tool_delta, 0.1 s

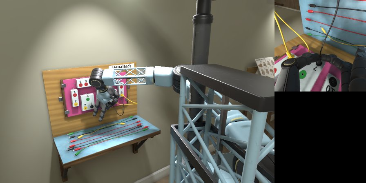R -175 442 1153, 17 80 57, -70 50 -50, 1, tips 0 -14 158, 30 119 162, 0 10 160, -30 122 160. Base. Camera 1342, 0 29 96, 100 1 0

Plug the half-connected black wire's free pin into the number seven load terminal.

R492499506500500500499t500516490i500493506m500475483r500492506 B500500500
